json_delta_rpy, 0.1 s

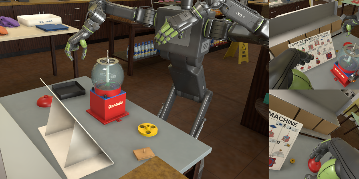R 548 -301 333, 0 0 -100, 79 -61 0, 36, tips 15 22 124, 24 72 125, 6 72 125, -10 40 66, -22 39 60. L 416 127 489, -22 -46 -86, -90 43 0, 96, tips 15 12 123, 21 -106 124, 4 -106 125, -13 -107 122, -28 -104 102. Base. Camera 1319 616 722, -73 -53 -43, -60 80 5

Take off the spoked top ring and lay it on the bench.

{"right": {"position": {"x": -7.6, "y": 6.9, "z": 24.8}, "rotation": {"roll": -0.1, "pitch": 0.0, "yaw": -1.5}, "grip": 0.38}}
